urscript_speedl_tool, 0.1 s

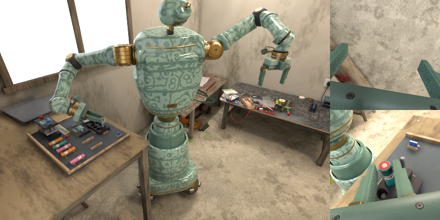R -335 554 863, 90 43 7, 7 1 -100, 25. L 522 377 912, 0 100 0, 98 0 20, 110. Base. Camera 629, 0 50 86, 100 0 0

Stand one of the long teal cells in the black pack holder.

speedl(in_tool([0.021, 0.003, -0.021, 0.00, 0.00, 0.00]), a=5) # right
rq_move(181) # right
speedl(in_tool([0.000, 0.000, 0.000, 0.00, 0.00, 0.00]), a=5) # left
rq_move(0) # left
set_base([0.000, 0.000, 0.00])
